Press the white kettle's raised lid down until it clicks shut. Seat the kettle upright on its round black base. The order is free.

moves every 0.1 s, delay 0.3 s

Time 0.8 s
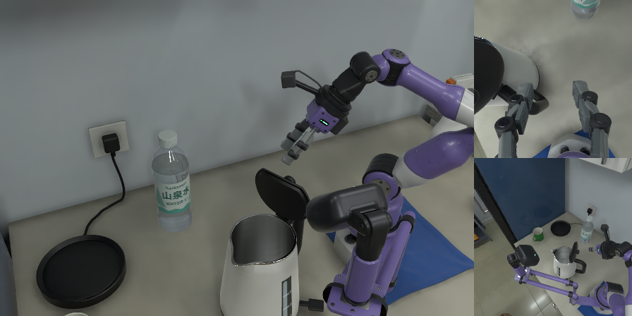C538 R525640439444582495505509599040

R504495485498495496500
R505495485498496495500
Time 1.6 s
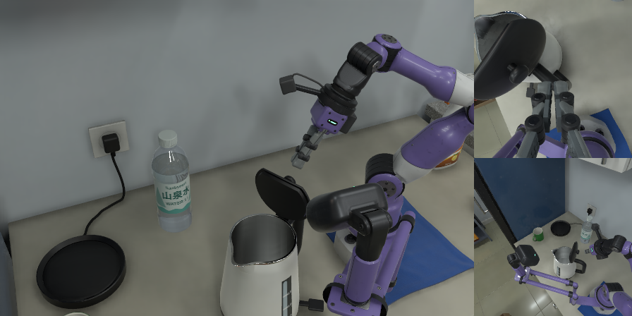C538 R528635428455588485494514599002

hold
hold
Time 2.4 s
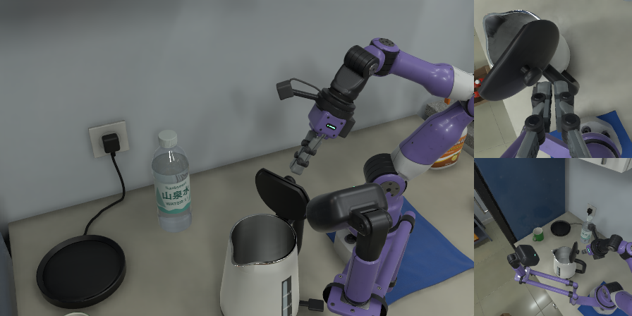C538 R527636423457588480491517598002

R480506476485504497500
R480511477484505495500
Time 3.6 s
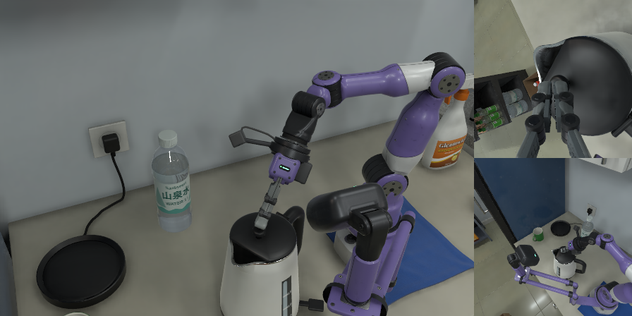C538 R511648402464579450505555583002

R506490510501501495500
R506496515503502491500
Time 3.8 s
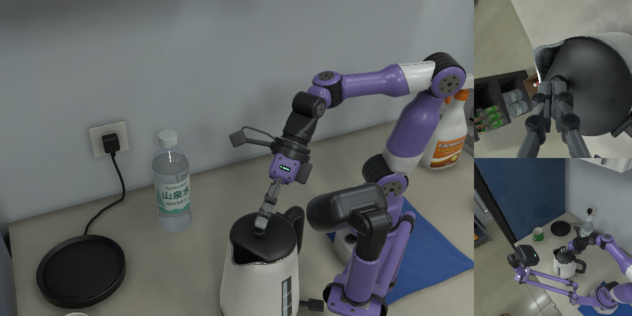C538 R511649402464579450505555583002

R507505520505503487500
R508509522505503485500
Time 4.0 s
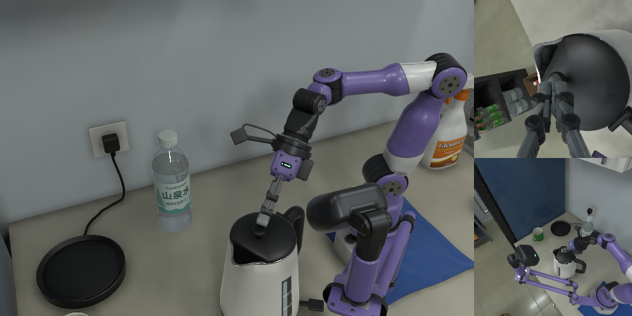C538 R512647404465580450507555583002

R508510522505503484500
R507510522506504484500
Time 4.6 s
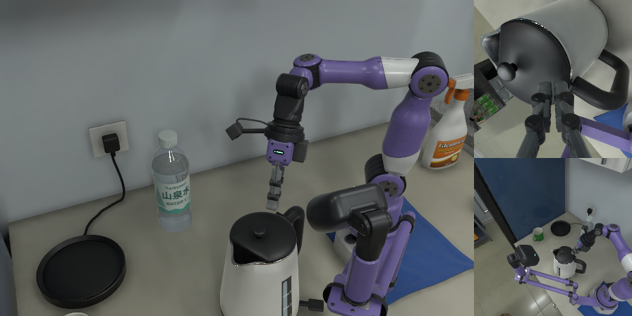C538 R517650416487591460527542587002

R506513519507504485540
R505516516507505486540
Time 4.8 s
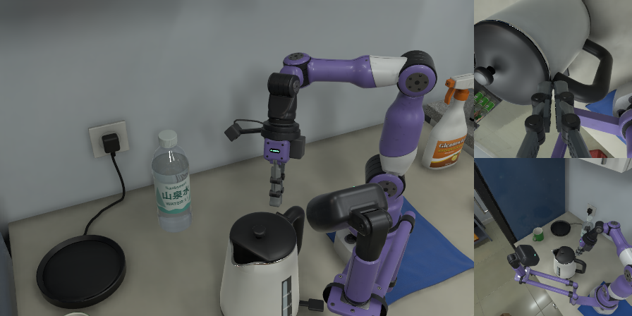C538 R519653422499594465536533587002

R505518514508506486540
R505519511508506486522
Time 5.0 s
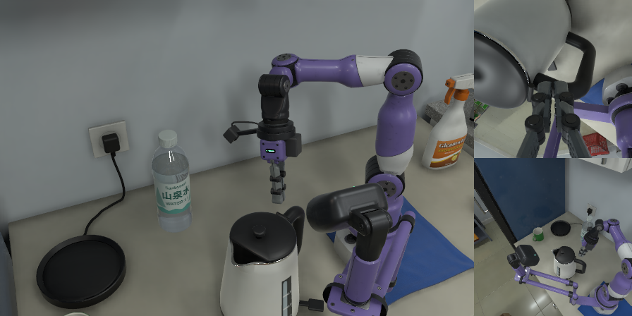C538 R520656426510595469542524588003

R504518508507505488500
R503516504504503493500
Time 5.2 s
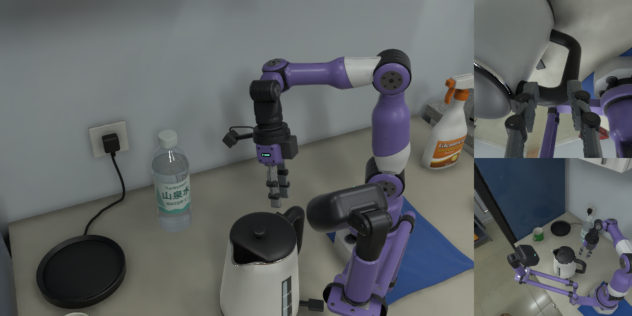C538 R521659429516595472546518587029

R503513501502501498500
R503506500501500500500
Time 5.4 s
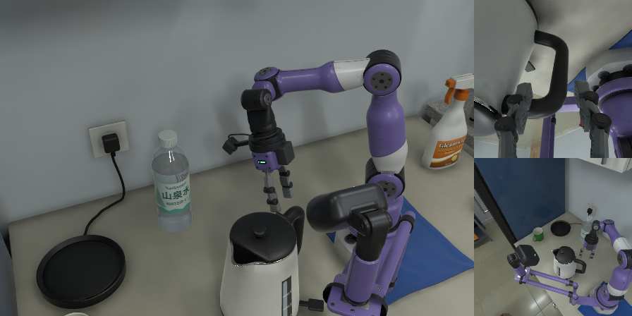C538 R522663431526594477551507585042

R501501500
hold
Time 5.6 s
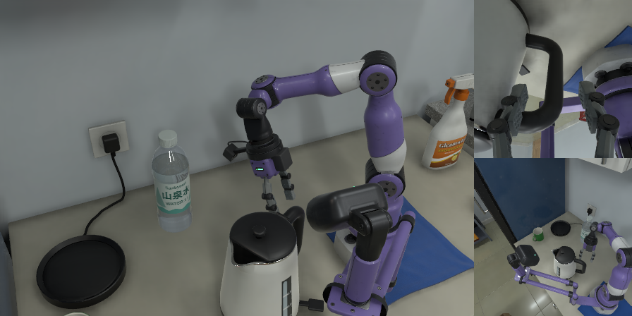C538 R523667432531593479554501584051

hold
R505506497498500497500
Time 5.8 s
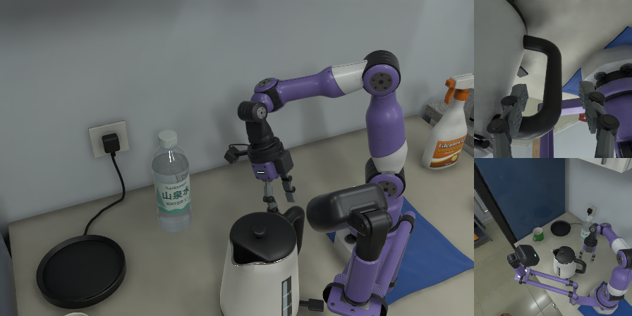C538 R524669432532593480554500584051

R510513495496500493500
R512516493495500491500
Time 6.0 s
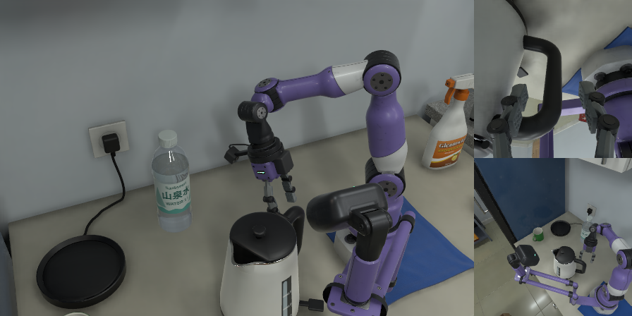C538 R524669432531593480554500584051

R514518492494500491500
R514519492494500491500
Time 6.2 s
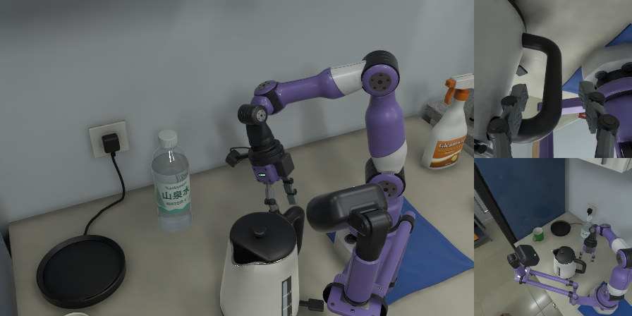C538 R524670432533592478554500584051

R513517492494500491500
R510512494496500493500
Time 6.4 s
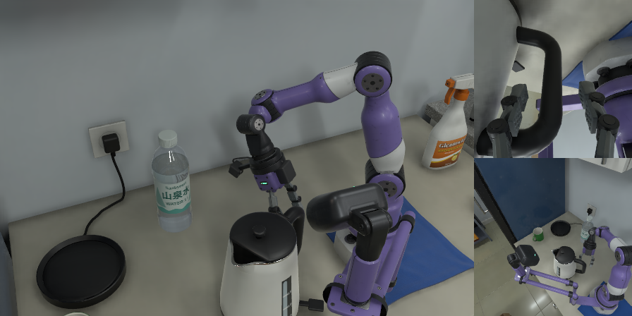C538 R527673430540588475554500584051

R506508497498500496500
R503504498
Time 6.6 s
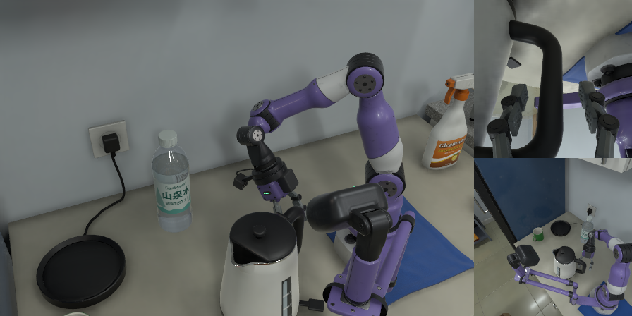C538 R531679428547583470554500584051

hold
hold
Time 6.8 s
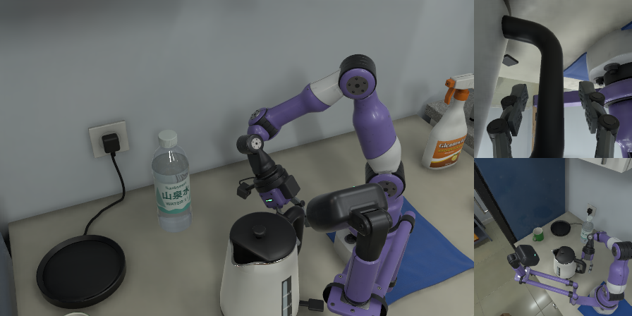C538 R533681427551580468554500584051

R499500500499500500460
R499500500499500500460
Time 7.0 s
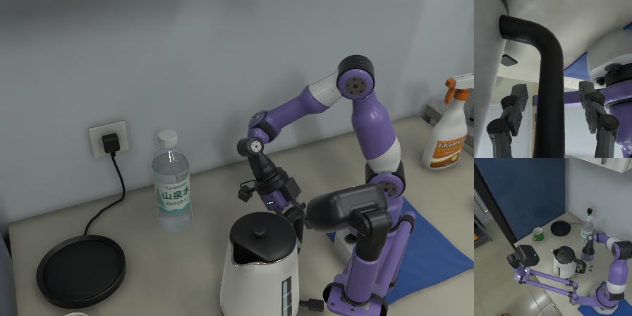C538 R534682426552579467554500584051

R500500500500500500460
hold
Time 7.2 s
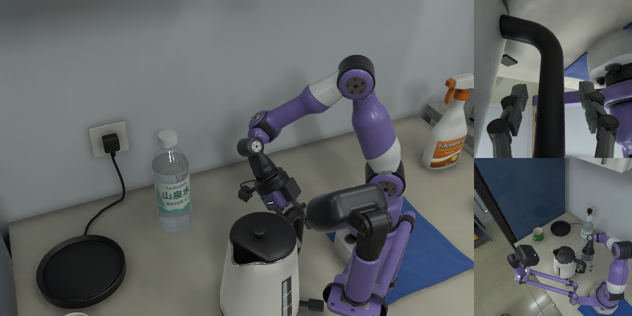C538 R534682426552579467554500584051

R500500500500500500464
hold
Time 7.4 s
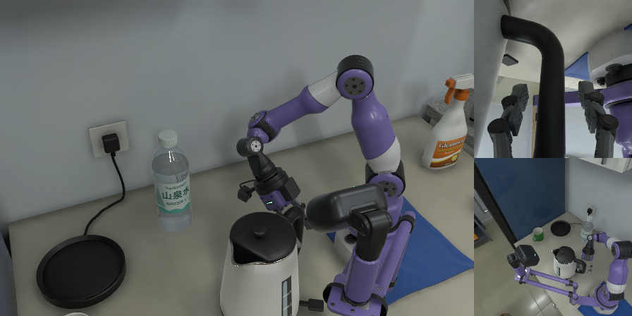C538 R533682426552579467554500584045

R500500500
hold
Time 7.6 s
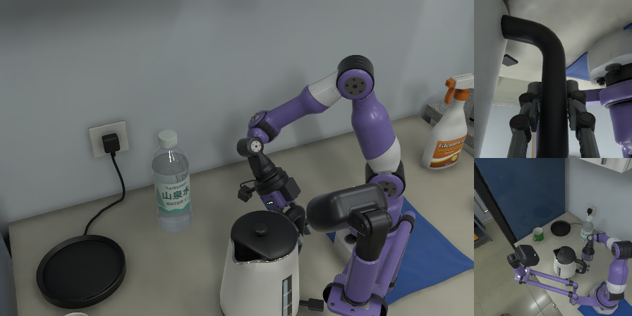C538 R533682426552579467554500584022

hold
hold
hold
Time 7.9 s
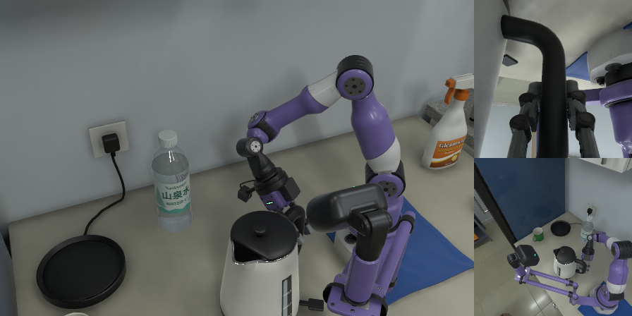C538 R533682426552579467554500584022

R500493500498500502500
R499486500496500503500
R495481498493502505500
R492480497492505505500
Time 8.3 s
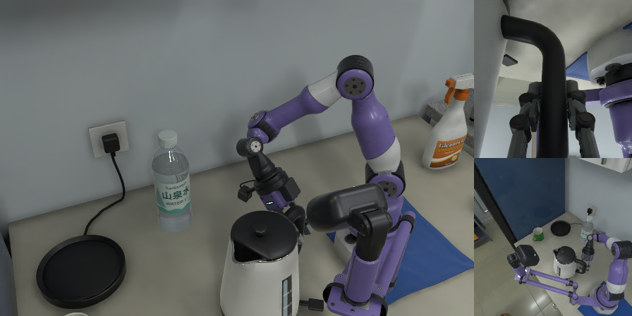C538 R533682426552579467554500584022

R491486496494507504500
R491493496496508502500
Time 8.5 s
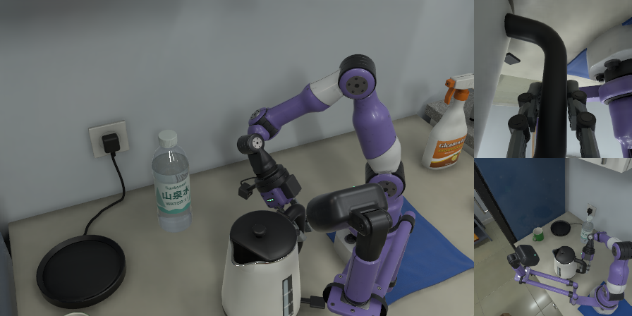C538 R534680426552579467554500584023

R493494498497506501500
R495495499498504502500
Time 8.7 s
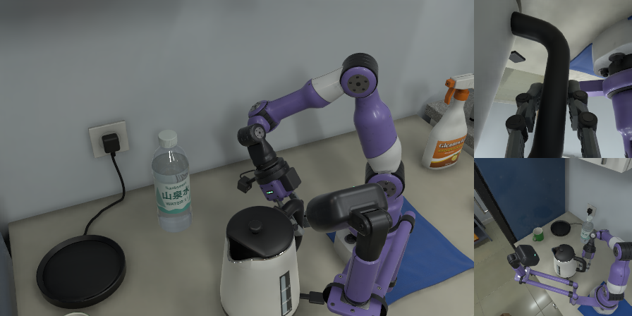C538 R532675426548579462557505582025

R497497499
hold
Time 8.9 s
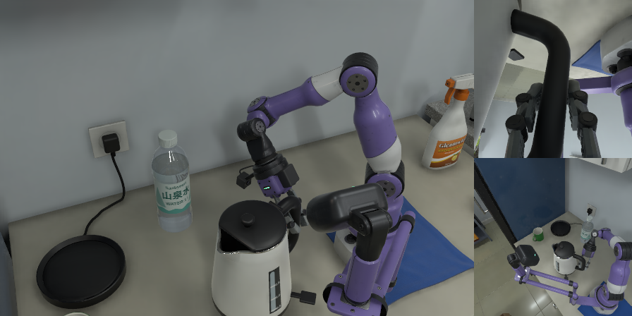C538 R530674425545579458562507578025

R499498500497500503500
R499498500497500504500
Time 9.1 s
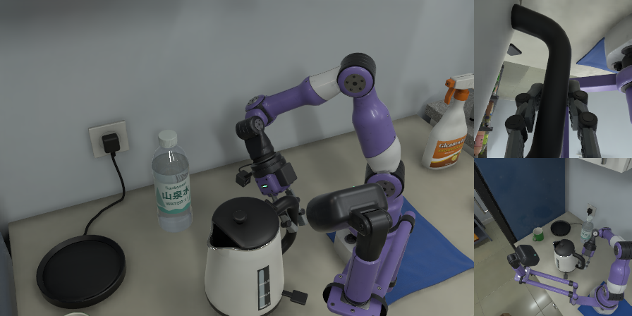C538 R529673425544578456564507577025

hold
hold
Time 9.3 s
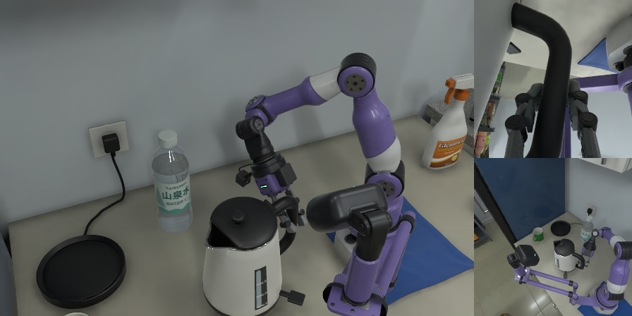C538 R529673424544579456565507576025

R494496499497503503500
R489495496497507503500
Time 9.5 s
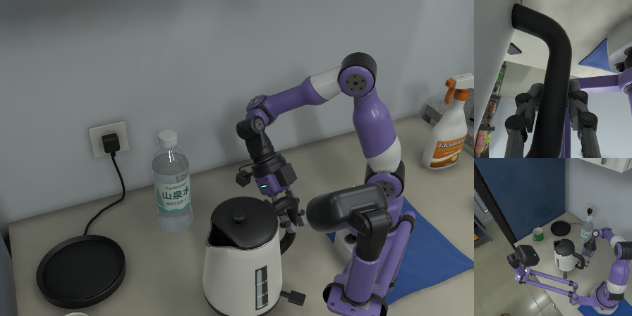C538 R529673424543578455565508576025

R485495494498511502500
R481495493498514502500
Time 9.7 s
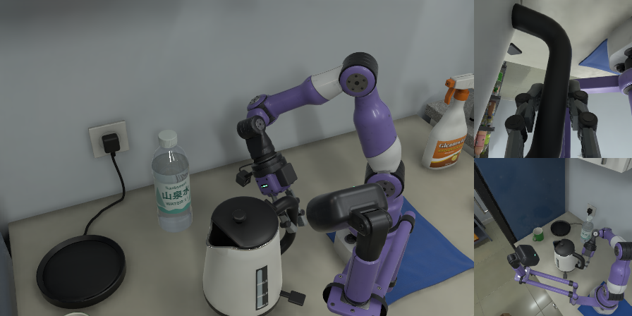C538 R529673424542579455565508576025

R478494492497515502500
R477493491497516503500
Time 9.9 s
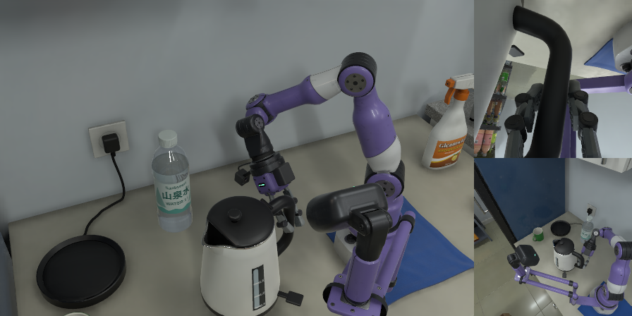C538 R527673423540578452568509572026

R476493491498516503500
R474493490498516503500
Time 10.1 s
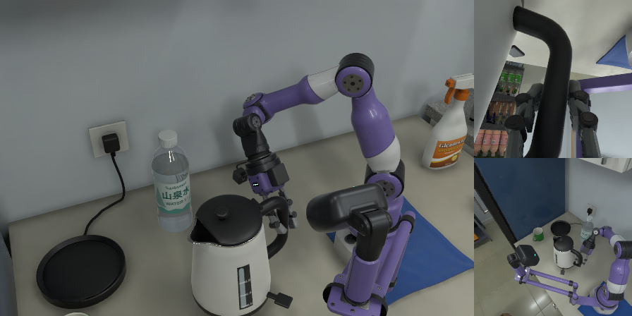C538 R523672422535578449576509565026

R472493490498517503500
R471493490498517504500
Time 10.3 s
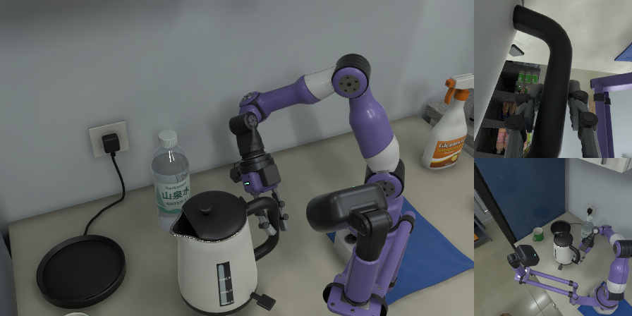C538 R518671420529578444583509555026

R470493490498516504500
R469493490499516504500
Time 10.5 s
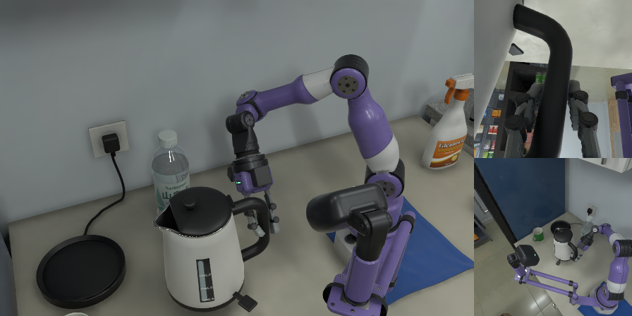C538 R512670417522577440589509544026

R468494490499516504500
R466494490499516504500
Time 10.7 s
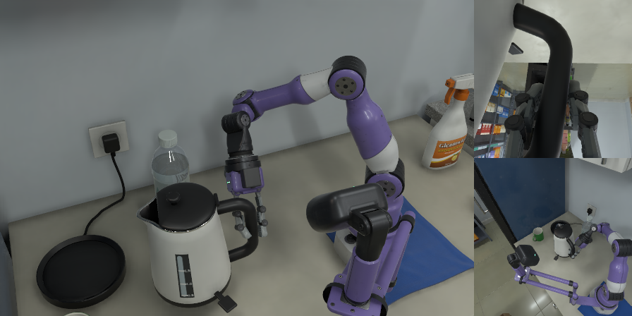C538 R506669415514577437594510532026

R464495490499517504500
R463496490499517504500
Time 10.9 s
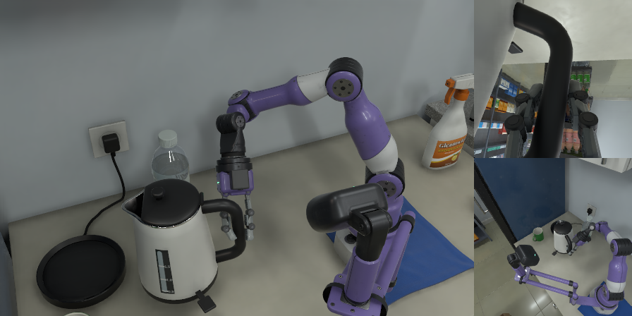C538 R500669413506577436597510521026

R463497490499516504500
R462497491500517505500
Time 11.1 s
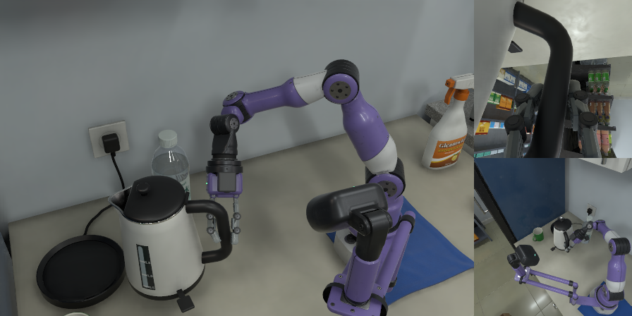C538 R492668410498576435599510509026

R460497491501517505500
R458496491501516504500
